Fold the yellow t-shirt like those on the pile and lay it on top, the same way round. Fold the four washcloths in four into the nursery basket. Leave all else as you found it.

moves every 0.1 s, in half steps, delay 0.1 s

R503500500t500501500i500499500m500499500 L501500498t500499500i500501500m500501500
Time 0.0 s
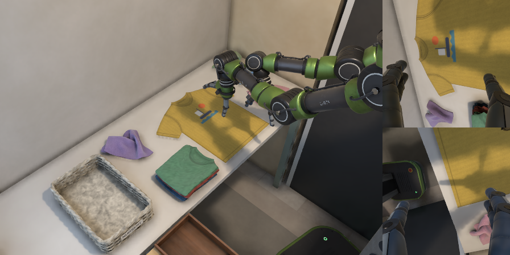C546 R579766529500600500444500583126t500425646i512574647m488574647e645688509 L532766549473588540549548427126t500575645i512426647m488426647e587702468

R501498498502502501500t500502501i500498501m500498501 L498496499502496501500t500497501i500502501m500502501
R500496500502508501500t500508503i500494502m500494502 L493492503503488500500t500492503i500507502m500507502
R499494502504512501500t500502501i500499501m500499501 L487488505506480499500t500498501i500502501m500502501
R500494503506516502500t500511503i500491502m500491502 L483486507507474500500t500489503i500508502m500508502
R499492504506516502500t500499498i500499499m500499499 L481484506507470500500t500500498i500501499m500501499
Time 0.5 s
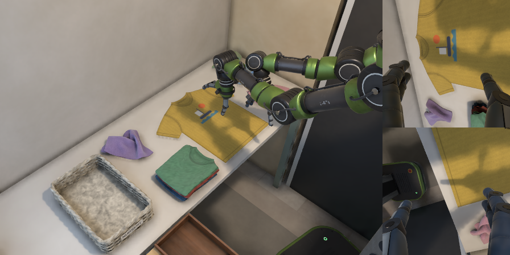C546 R579766529500600501446499584123t500430648i512570648m488570648e645689508 L531765550472587539552549430122t500570647i512430648m488430648e586701469

R500492503506518502500t500500498i500499498m500499498 L481482506507466500500t500500498
R500490500506520502500t500498497i500501498m500501498 L479480505508464499500t500502497i500500498m500500498
R500488500506520502500t500502499i500498499m500498499 L478480504508462499500t500498499i500502499m500502499
R500488500506522502500t500503499i500496499m500496499 L478480504510462497500t500496499i500503499m500503499
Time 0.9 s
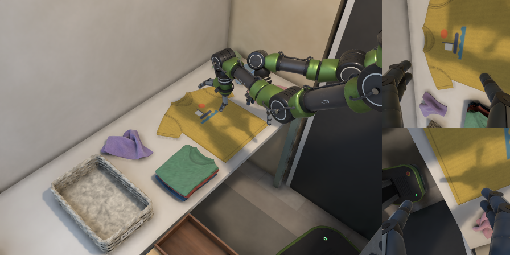C546 R578764530499600504454496589119t500432646i512567647m488567647e648692508 L528762551465586537563551442119t500568646i512433647m488433647e585700469

R503488500506522502500t500504500i500496500m500496500 L478480504510460497500t500497500i500502500m500502500
R504486498506524502500t500504500i500496500m500496500 L479478502511458495500t500489502i500508502m500508502
R507484497506524502500t500505501i500497501m500497501 L480478501509456494500t500496500i500504500m500504500
R508484496505524503500t500514502i500489502m500489502 L481478499509456494500t500496500i500504500m500504500
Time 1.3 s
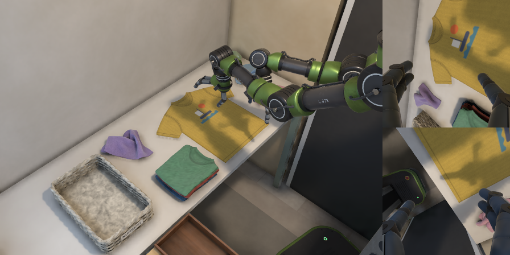C546 R578762530499600507465493593110t500436646i512563647m488563647e650695506 L524759551459585534575552459109t500563646i512437647m488437647e584699470

R509482494505526503500t500502500i500499500m500499500 L481478499509454491500t500499499i500502499m500502499
R510482492503526502500t500509501i500493501m500493501 L481478499509454491500t500497499i500503499m500503499
R510478492503526502500t500499499i500500499m500500499 L484478498508452489500i500503500m500503500
R514478490502526501500t500501499i500499499m500499499 L487478498508452489500t500497500i500504500m500504500
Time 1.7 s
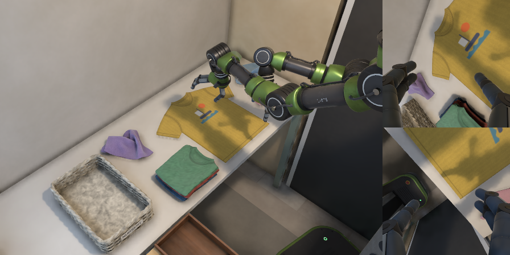C546 R579760530499599510478490597097t500443647i512557648m488557648e654700505 L521756551455585527584550480099t500558646i512442647m488442647e582698470

R514476490500526503500t500500499i500499499m500499499 L488478496508452489500t500494501i500504501m500504501
R516478487500526503500t500502499i500498499m500498499 L491480496506452487500t500485501i500511501m500511501
R518476485500526503500t500503500i500496500m500496500 L491478496508452486500t500498500i500501500m500501500
R519476484500526503500t500504500i500496500m500496500 L493478495509452484500t500491500i500508500m500508500
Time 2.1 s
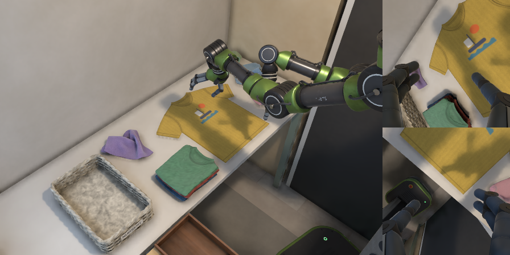C546 R580756529499599511492489599092t500446646i512555647m488555647e658703503 L518753551455587519589545504086t500551646i512447647m488447647e580696471

R520474482499526502500t500504500i500495500m500495500 L495478497507452483500t500502499i500501499m500501499
R523474482499526502500t500504500 L498478496507454483500t500500499i500503499m500503499
R523474482497526500500t500504500i500496500m500496500 L501478498505454482500t500498499
R524474480496526502500t500504500i500495500m500495500 L504480498507454480500t500490500i500505500m500505500
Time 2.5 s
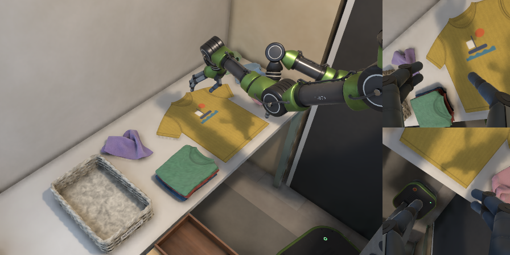C546 R583752526500599511505489599083t500450646i512550647m488550647e662707501 L517750550458590511588537528078t500547646i512452647m488452647e578694471

R525474478496526502500t500501500i500499500m500499500 L506478499507456480500t500496500i500503500m500503500
R526474477496524502500t500510499i500492500m500492500 L506478499505456479500t500490500i500510500m500510500
R526472477496522502500t500504500i500496500m500496500 L506478499505458479500t500499500i500501500m500501500
R527474475494522501500t500505500i500495500m500495500 L510478500505458479500i500501500m500501500
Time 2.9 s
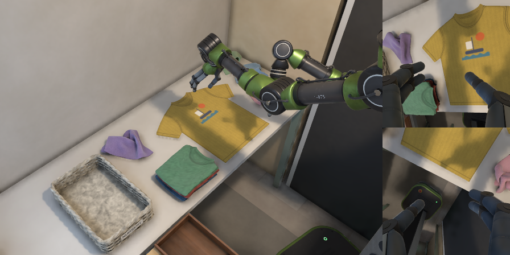C546 R587748523500600509519491598074t500454646i512546647m488546647e666711499 L518747550466594505582527550067t500540645i512457647m488457647e577693472

R527474475494522501500t500503500 L512478501503460478500t500501500i500501500m500501500
R527474475494522501500t500511498i500492499m500492499 L512478504503462478500t500498500
R527474475494520501500t500503500i500497500m500497500 L512478504503464478500t500491499i500507500m500507500
R527474475494518501500t500512498i500490499m500490499 L512478504503466478500t500497500i500505500m500505500
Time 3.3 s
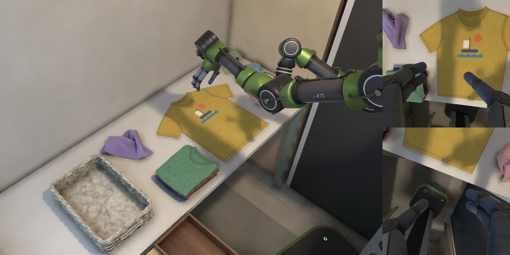C546 R590744520500600507530493595061t500462645i512540647m488540647e670713497 L519744550477597501572517567062t500539645i512459647m488459647e575691472

R527476475494518501500t500500501i500497500m500497500 L515478503505466479500t500499500i500501500m500501500
R527476475494516501500t500504500i500497500m500497500 L514478505505468479500t500492499i500507499m500507499
R527478475493516500500t500499501 L514478505505470479500t500499500i500504500m500504500
R526478477493514500500t500502500i500499500m500499500 L512478504502474480500t500498500i500505500m500505500
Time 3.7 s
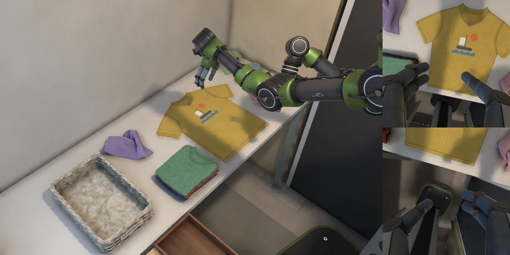C546 R594741516500600504539496592049t500467645i512534646m488534646e674716496 L521741551488599499560508579053t500534645i512464647m488464647e574690472

R525480478493514500500t500508498i500494499m500494499 L512480504501476481500t500499500i500501500m500501500
R519486484t500502500i500498500m500498500 L509484504500480486500t500493499i500504499m500504499
R512490489497506500500t500508498i500493499m500493499 L508488503t500498500i500502500m500502500
Rt500496502i500500501m500500501 Lt500502501
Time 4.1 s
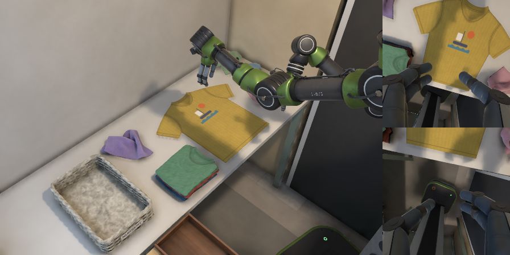C546 R598737513500600500546500589041t500473644i512531646m488531646e677717494 L523738552498600499549502587044t500529645i512468646m488468646e572688472

Rt500496501 L504498498501498498500
hold
hold
hold
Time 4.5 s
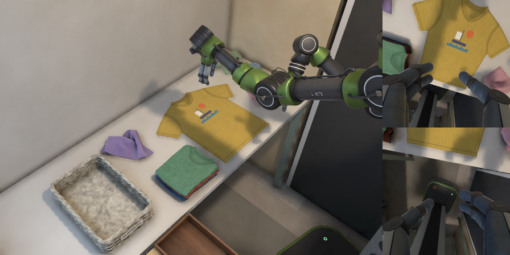C546 R598737512500600500547500588044t500470645i512530647m488530647e677718494 L523737552500600500547500588044t500531646i512470646m488470646e572688472

hold
L503498500
R502500497 L504498498
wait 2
L504500498
hold
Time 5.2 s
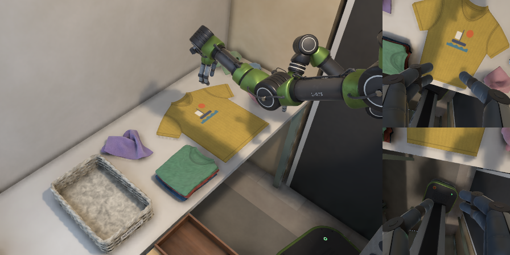C546 R598737512500600500547500588044t500469645i512530647m488530647e677718494 L523737552500600500547500588044t500531646i512470646m488470646e572688472

R503502500
hold
B501501499
B506505494
B516514484
B528523473
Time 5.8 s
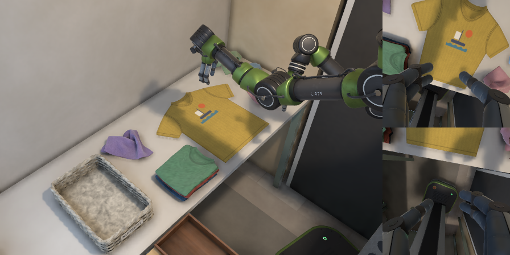C546 R598737513500600500548500588044t500469645i512530647m488530647e677718494 L524736554500600500548500588044t500531646i512470646m488470646e572689473

B538531464
B545536458
B549539455
B550538454
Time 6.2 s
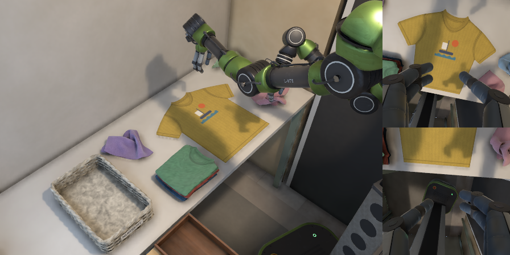C546 R587737528500600500557500582044t500469645i512530647m488530647e666718500 L517737577500600500557500582044t500531646i512470646m488470646e559688489

B547536456
B541532461
B532526468
B522518478
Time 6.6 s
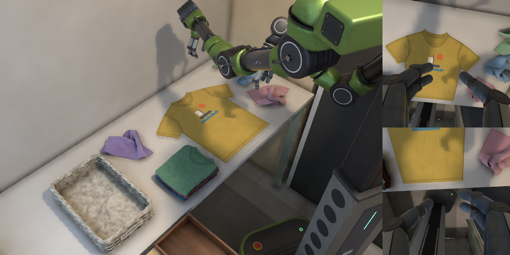C546 R577737547500600500566500575044t500469645i512530647m488530647e652718509 L514737603500600500566500575044t500531646i512470646m488470646e544688511

B511509489
hold
hold
hold
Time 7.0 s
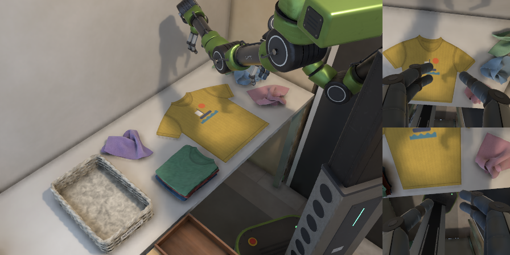C546 R576737551500600500568500573044t500469645i512530647m488530647e648718512 L514737609500600500569500573044t500531646i512470646m488470646e540689519

hold
hold
hold
hold
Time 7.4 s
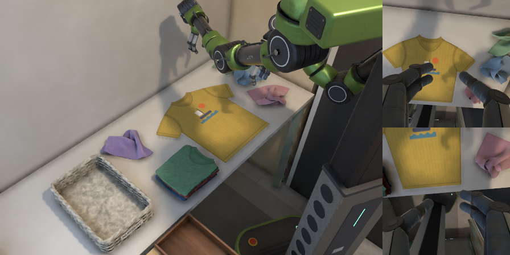C546 R576737551500600500568500573044t500469645i512530647m488530647e648718512 L514737609500600500569500573044t500531646i512470646m488470646e540688519

hold
hold
hold
R501500498
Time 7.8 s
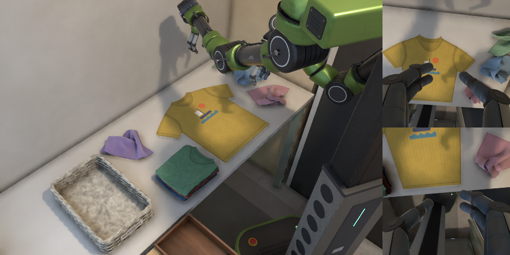C546 R576737551500600500568500573044t500469645i512530647m488530647e648718512 L514737609500600500569500573044t500531646i512470646m488470646e540689519

hold
hold
hold
R501504498 L502504497
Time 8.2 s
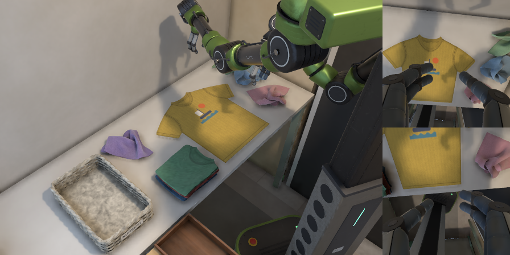C546 R576737551500600500568500573044t500469645i512530647m488530647e648718512 L514737609500600500569500573044t500531646i512470646m488470646e540688519

R501514498e499514502 L501514498e499512502
R501530498e499528502 L501528498e499528502
R501546498e499546502 L501544498e499544502
R501558498e500556500 L501556498e500554500
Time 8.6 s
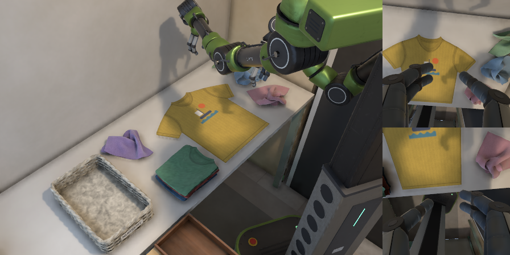C546 R576740551500600500568500573044t500469645i512530647m488530647e648719512 L514740609500600500569500573044t500531646i512470646m488470646e540690519

R501570498e504560498 L501570498e500558500
R501570498e504560498 L501570498e500558500
R501566498e503560500 L501566498e500558500
R501562498e500560500 L501560498e500558500
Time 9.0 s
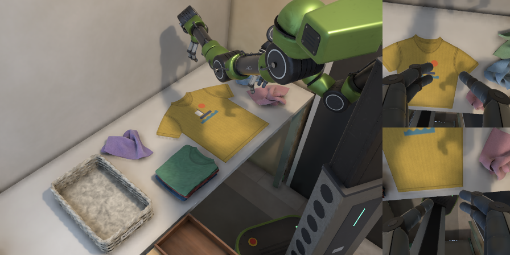C546 R576750551500600500568500573044t500469645i512530647m488530647e648728512 L514750609500600500569500573044t500531646i512470646m488470646e540698519

R501560498e500560500 L501560498e500560500
R503560500e500560500 L501560498e500560500
R503558500e499560502 L501558498e500560500
R503560500e500560500 L502560497e500560500
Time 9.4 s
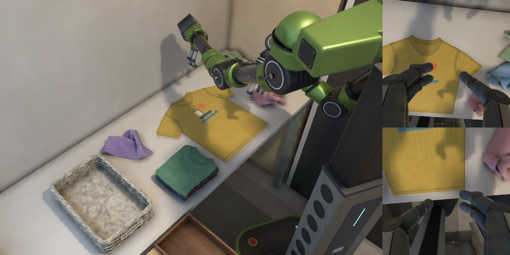C546 R576759551500600500568500573044t500469645i512530647m488530647e648737512 L514759609500600500569500573044t500531646i512470646m488470646e540707519

R501558498e499558502 L504556498e500558500
R501558498e500558500 L504556498e500556500
R501556498e499556502 L503554500e499556502
R501556498e499558502 L501556498e499556502
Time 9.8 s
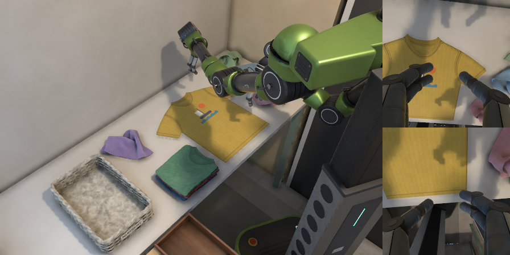C546 R576768551500600500568500573044t500469645i512530647m488530647e648746512 L514768609500600500569500573044t500531646i512470646m488470646e540717519

R501558498e500558500 L501558498e499558502
R501556498e499558502 L501558498e499558502
R501556498e499558502 L501556498e499558502
R502550497e498558503 L501548498e499558502
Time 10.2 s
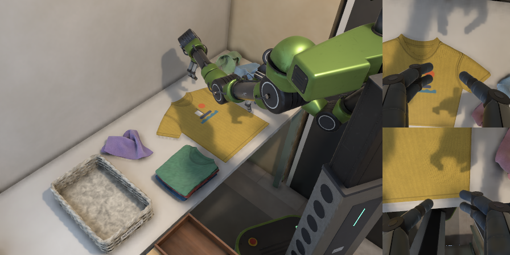C546 R576776551500600500568500573044t500469645i512530647m488530647e648755512 L514777609500600500569500573044t500531646i512470646m488470646e540725519

R501538498e496548502 L501536498e499548502
R501524498 L501522498
hold
hold
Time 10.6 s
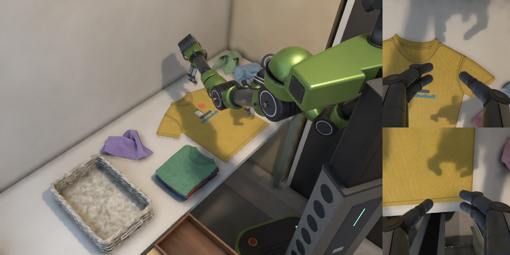C546 R576782551500600500568500573044t500469645i512530647m488530647e648762512 L514782609500600500569500573044t500531646i512470646m488470646e540733519

hold
hold
R502506497 L501506498
R503512495 L501512498
R509522491 L502522497
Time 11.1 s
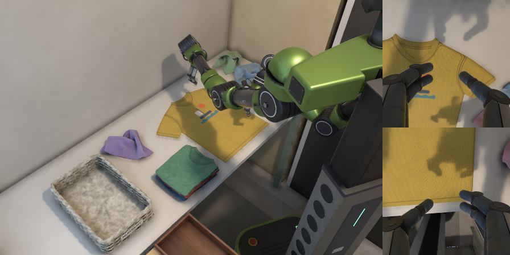C546 R576782551500600500568500573044t500469645i512530647m488530647e648763512 L514782609500600500569500573044t500531646i512470646m488470646e540734519

R510534490501500498500 L502532497499500502500
R514544488 L502542497
R515550486 L501550498
R516556484503500500500 L502556497499500502500
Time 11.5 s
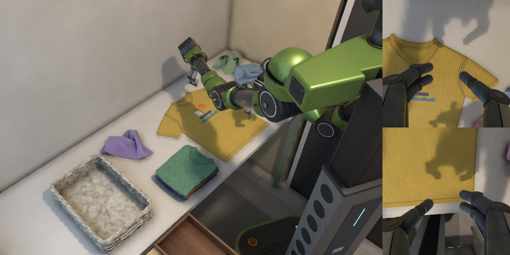C546 R577787550501600500569499573044t500469645i512530647m488530647e650764511 L514787609500600499569501573044t500531646i512470646m488470646e540734519

R516558484 L504558498
R516558484503500500500 L504556498499500502500
R514554488 L501554498
R512548489501500498500 L501546498499500502500
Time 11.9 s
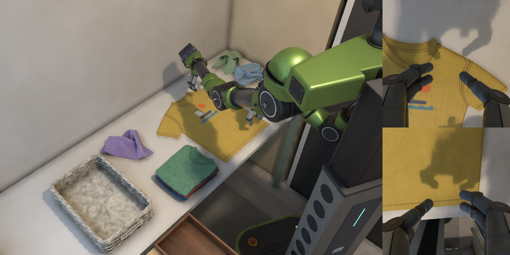C546 R579795547501600501569498573044t500469645i512530647m488530647e654766507 L515795609499600498569502573044t500531646i512470646m488470646e541734519

R509540491 L501540498
R506532495 L501530498
R503524495 L502524497
R501520498 L501518498
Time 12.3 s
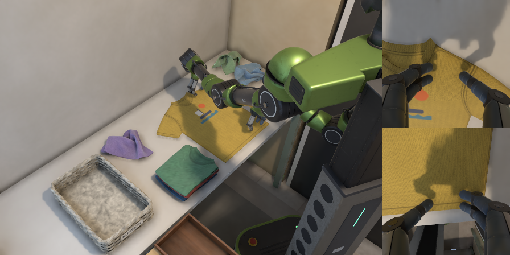C546 R581802546502600502569498573044t500469645i512530647m488530647e656768505 L515802609499600498569502573044t500531646i512470646m488470646e540732520

R501516498 L501516498
R501514498 L501512498
R501512498 L501510498
L501508498
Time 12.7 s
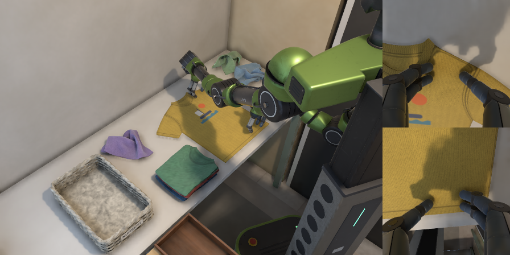C546 R581804546502600502568498573044t500469645i512530647m488530647e657768504 L515804609499600498569502573044t500531646i512470646m488470646e540731521

R501510498 Lt500501500
L501508498
Rt500499501
Rt500498501 L500508497499500502500t500502500
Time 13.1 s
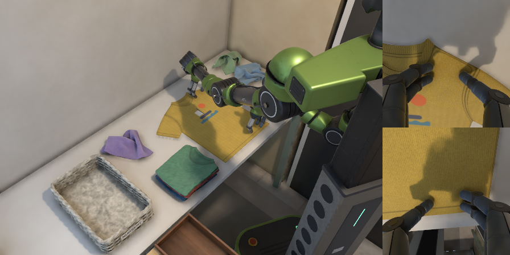C546 R581805546501600502569498573044t500469645i512531647m488531647e657768504 L515805609499600498569502573044t500530645i512470646m488470646e540731521

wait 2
Ri500499500m500499500 Lt500502501
Rt500497501
Rt500500501 Lt500501501
Rt500505499i500496499m500496499 Lt500494499i500505499m500505499
Rt500509498i500492498m500492498 Lt500488497i500510498m500510498
Rt500511497i500492498m500492498 Lt500487497i500511498m500511498
Rt500507499i500494499m500494499 L502506497
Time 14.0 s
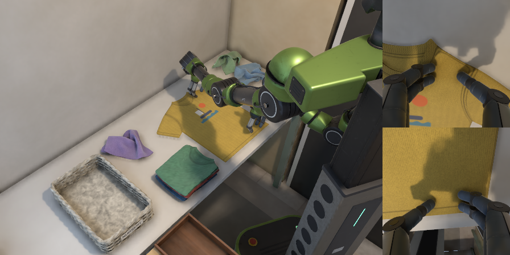C546 R581805546501600501569498573035t500474644i512526645m488526645e657768504 L514805609499600498569502573031t500524643i512475645m488475645e540731521

Rt500502500i500497500m500498500 Lt500497500i500504500m500504500
Rt500499501i500499501m500500501 Lt500501502i500501501m500501501
Ri500500501 Lt500503502
Rt500498502i500501501 Li500499501m500499501
